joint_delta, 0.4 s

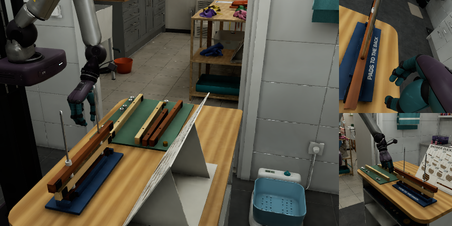R joints -17 42 -33 118 142 -28 -42, 426 -193 129, 16 -6 -98, -32 -95 0, 27, tips 15 26 125, 24 67 125, 7 68 126, -10 40 66, -21 39 60. Torso joints 752. Base. Camera 1011 -1160 689, -26 86 -44, 96 28 0

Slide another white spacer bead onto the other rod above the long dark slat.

R517540695447555315709501t500501499i500501500m500501500r500500499l500500500 B500500500
